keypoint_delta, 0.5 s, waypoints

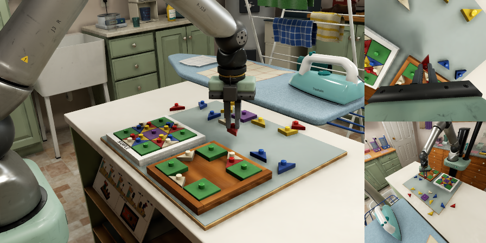R 104 379 847, 0 100 1, 97 0 -26, 12. Base. Camera 473, -3 40 92, 100 7 0

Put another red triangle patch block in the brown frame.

R437500458511499487488499514 B500500500
